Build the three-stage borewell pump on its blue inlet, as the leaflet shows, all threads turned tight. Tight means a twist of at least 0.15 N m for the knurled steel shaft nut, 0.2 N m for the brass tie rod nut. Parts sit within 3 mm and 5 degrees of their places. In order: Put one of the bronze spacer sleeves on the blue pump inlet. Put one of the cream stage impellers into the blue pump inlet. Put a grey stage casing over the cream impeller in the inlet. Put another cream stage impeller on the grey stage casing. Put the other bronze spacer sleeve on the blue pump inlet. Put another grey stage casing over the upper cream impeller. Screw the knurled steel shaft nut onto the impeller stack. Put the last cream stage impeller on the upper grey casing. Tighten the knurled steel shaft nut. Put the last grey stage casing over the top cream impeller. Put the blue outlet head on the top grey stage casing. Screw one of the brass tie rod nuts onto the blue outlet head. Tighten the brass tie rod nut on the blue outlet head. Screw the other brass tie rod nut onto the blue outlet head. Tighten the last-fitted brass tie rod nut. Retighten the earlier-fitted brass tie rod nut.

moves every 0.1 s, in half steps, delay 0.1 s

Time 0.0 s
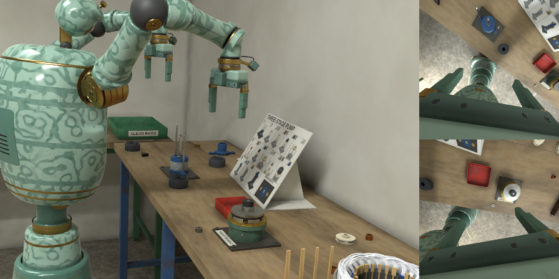C512 R517561607501600500569499428110e466493558 L455547706499600500570500428110e390501737

hold
R500506500 L500506500
R500520500e502520501 L500520500e501516503
R499532502e501536504 L499534502e503530505
R499534502e499538504 L499536502e503534505
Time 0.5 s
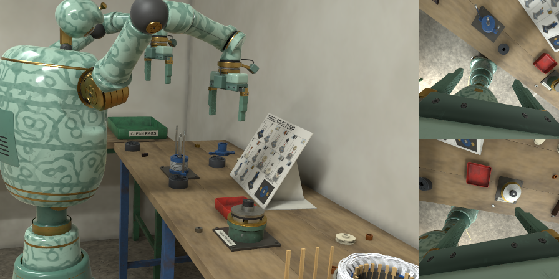C512 R517566607500600500569500428110e466497558 L455553706499600500569501428110e391504738

R500524500e496526501 L500524500e501524503
R497508497 L497506497
hold
hold
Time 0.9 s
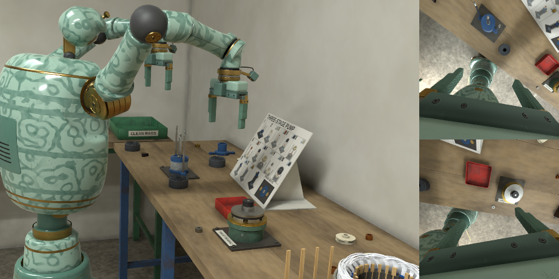C512 R517568607501600500569499428110e465500558 L455555705500600500570500428110e391507738

hold
hold
hold
R499502497502502501500
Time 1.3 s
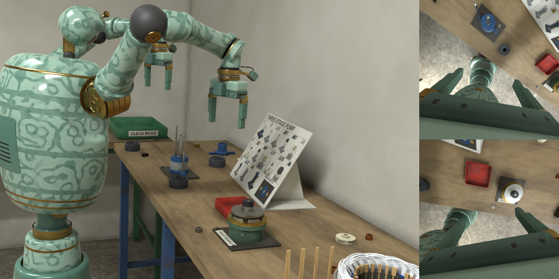C512 R517568607500600500569499428110e465500558 L455555706499600500570500428110e391507738

R502506494504504501500
R506510489510506503500e504526474
R506516487513510504500e508544463
R507526485517512507500e509556457
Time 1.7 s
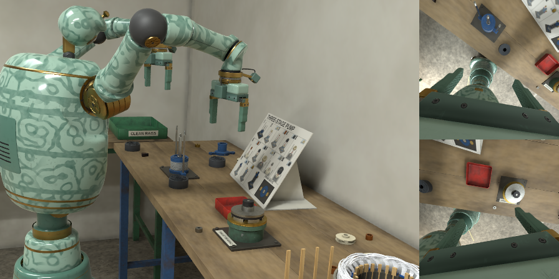C512 R518571604498600508565507424110e466505553 L455555706499600500570500428110e391507738

R506534489520514510500e514566456
R506544500524512512500e520580456
R507552513525510514500e528590463
R504556528524508518500e538600474
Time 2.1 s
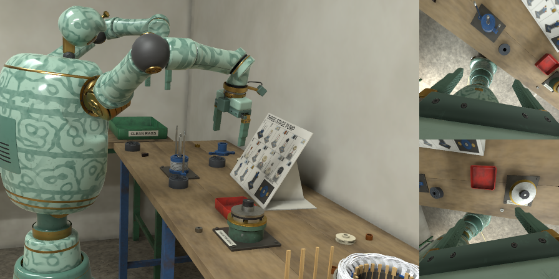C512 R520580604491597524557525422110e471523544 L455555705499600500570500428110e391507738

R501558549521504519500e549602492
R501558570520498517500e556604509
R495552589518492516500e562598528
R492542605512486514500e571584547
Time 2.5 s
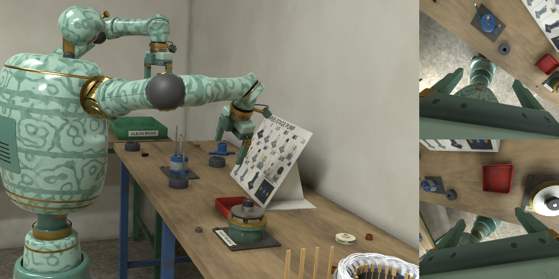C512 R520592618478589539553545428110e483545546 L455555705499600500570500428110e391507738

R487528613507482511500
R484516619503478505500e571550581 Le500500500
R483506614499472497500e566526590
R490494604492462485500e561500599
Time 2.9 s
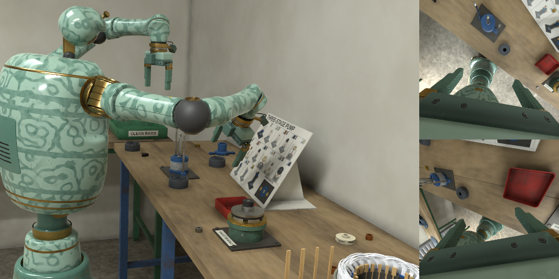C512 R517597646467588534565548441110e498556563 L455555705499600500570500428110e391507738

R497490583487456475500e551486598
R504484568485454468500e538474592
R511476558484458465500e528466584
R515470547483464467500e518456575
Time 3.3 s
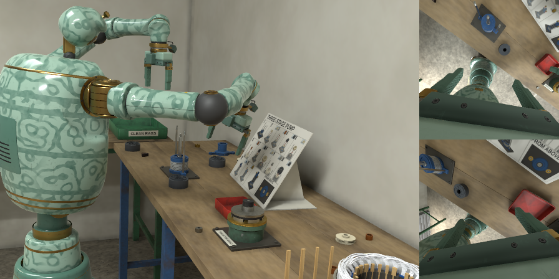C512 R519593661480597513589524462110e507551584 L455555706499600500570500428110e391507738

R515468538484470470500e511456564
R516468530486476472500e505456552
R512474521488482477500e502468540
R510478514493488483500e500476527
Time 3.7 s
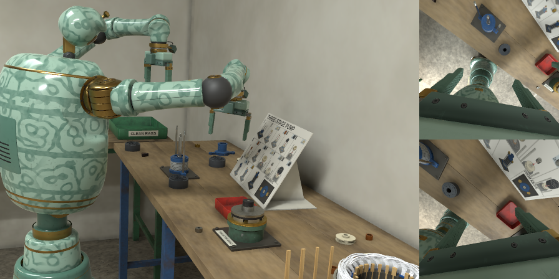C512 R522587667497600501597503476110e509542596 L455555706499600500570500428110e391507738

R506486508497494491500
hold
hold
R498500499500500500500
hold
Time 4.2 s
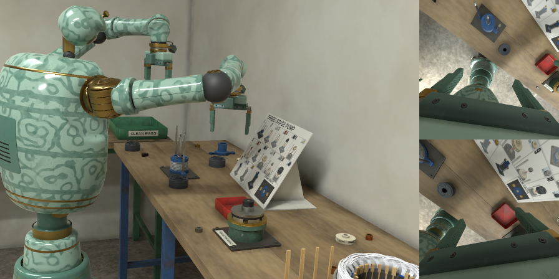C512 R523586667500600500598500478110e509540598 L455555706499600500570500428110e391507738

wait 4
R498498499
hold
hold
hold
B500499499
B501495497
B502490494
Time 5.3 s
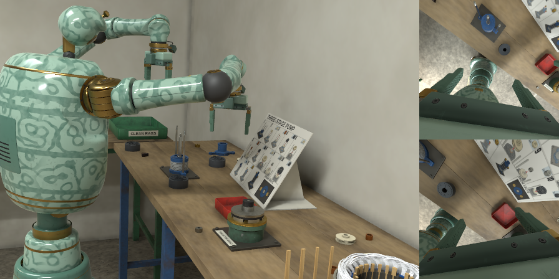C512 R523586667500600500597500478110e509540597 L455555705499600500569500428110e392507738

B502484490
B503479486
B503473483
B504469480
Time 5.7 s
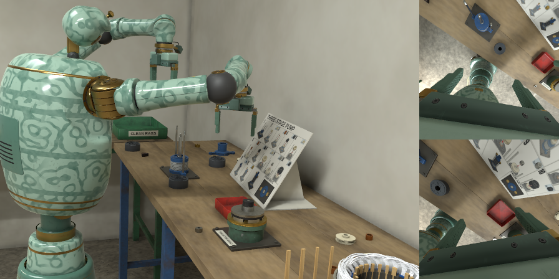C512 R530586657500600500597500474110e515540586 L464555698500600500567500426110e403507732

B505464477
B505460474
B505456472
B506452469
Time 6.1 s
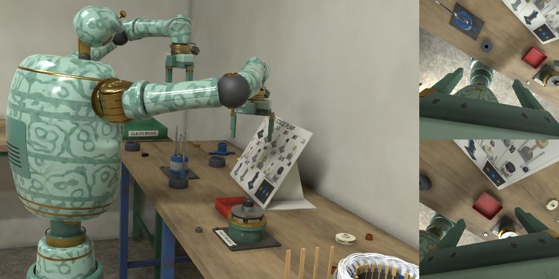C512 R544586636500600500595500467110e524540564 L481555681499600500561500421110e423507718

B506449467
B506446465
R499500497 B507443464
B507441463
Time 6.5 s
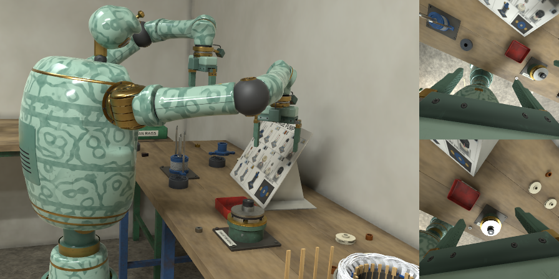C512 R560586604500600500591500458110e533540534 L502555655499600500553500415110e450507698

B507440461
B507439460
B507439461
R498498499 B507439461
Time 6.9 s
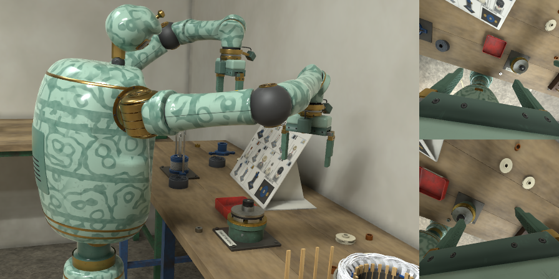C512 R575586565500600500585500447110e540540499 L524555623499600500542500409110e477507671

B507439461
B507439461
B507441462
B506443463
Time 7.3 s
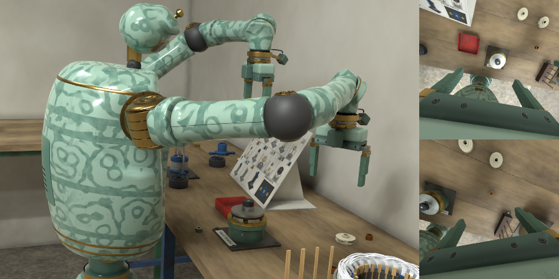C512 R585586524500600500578500438110e542540463 L541555588499600500531500405110e500507642

B506445465
B506448467
B506452469
B506455471
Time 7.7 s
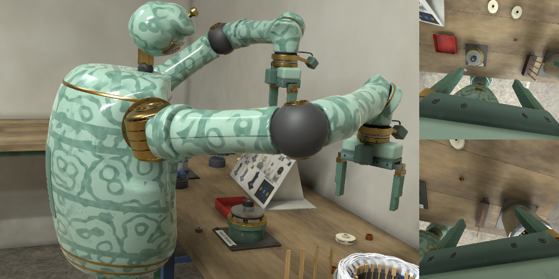C512 R590586488500600500571500430110e541540432 L553555556499600500521500402110e517507615

B505459474
B505463476
B504468479
B503473482
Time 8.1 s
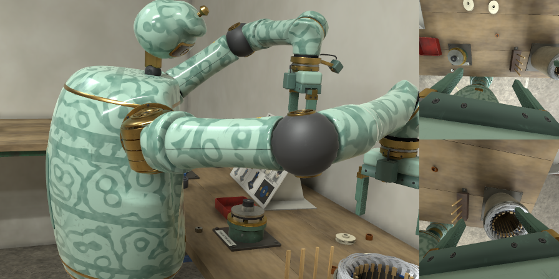C512 R591586458500600501565500424110e538540411 L560555529499600501513501401110e528507594

B503478486
B503483489
B502488493
B501494496
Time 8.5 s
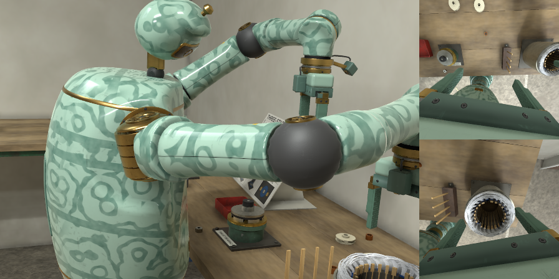C512 R591586446500600501562500422110e537540400 L562555518499600501509501400110e533507584

hold
hold
hold
hold
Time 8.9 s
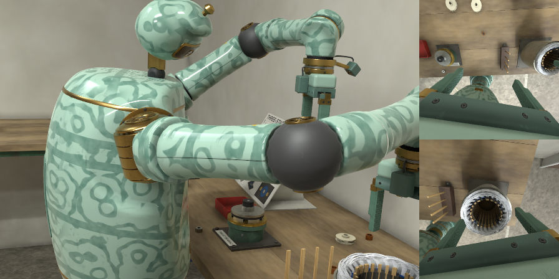C512 R591586445500600500562500422110e536540400 L562555518500600500509500400110e533507583

hold
R499502516500500500460 L499502516500498500460
R496506539500500500460 L498506539500496500460
R495512568500500500460 L502512568500492500460
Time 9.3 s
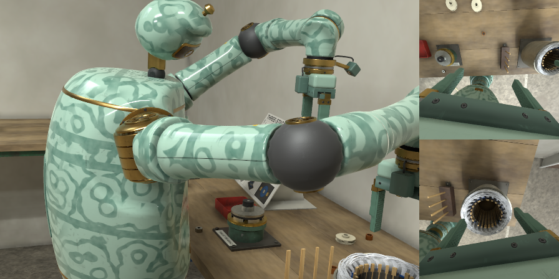C512 R591586447500600500562500422075e538540401 L562555520500600500510501401077e533507587

R495516591500500500472 L503514591500490500475
R495522603 L501516603500490500500
R494524607 L500518607500490500500
R492528605 L500518607500488500500
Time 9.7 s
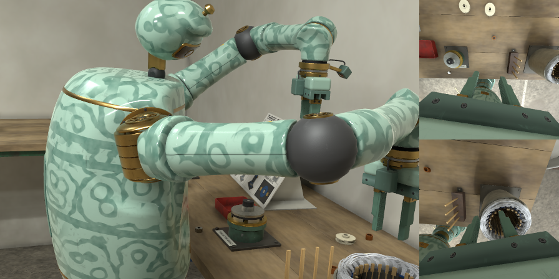C512 R590591467500600500562500422042e547540413 L563559539500600500517500401045e528510606

R493532603 L501518605502488501500
R495536601501500498500 L501518605502488501500
R494540599 L502518606502488501500
R494544599 L502518608502488501500
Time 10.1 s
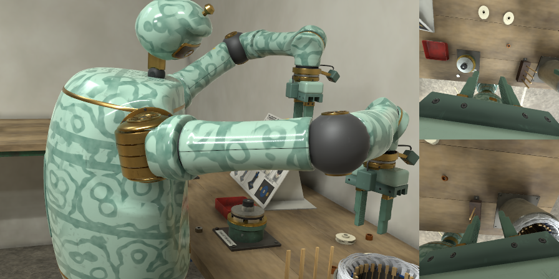C512 R589599492500600499562500422042e555542430 L564564565500600500527500404045e519515622

R495546597 L502516606500488500500
R493548594 L501516605501490498500
R493550594 L501518605503490499500
R495550595 L501518603502488501500
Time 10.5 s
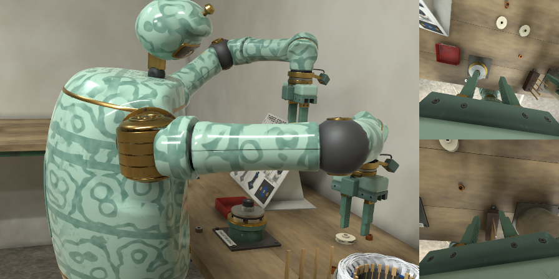C512 R588610513500600499562500421042e559548449 L565568589500600500535499406045e508521634

R496552593 L503516597502488501500
R494562584 L501512576502492501500
R497570570 L500506548502496501500
R498574546 L502502521
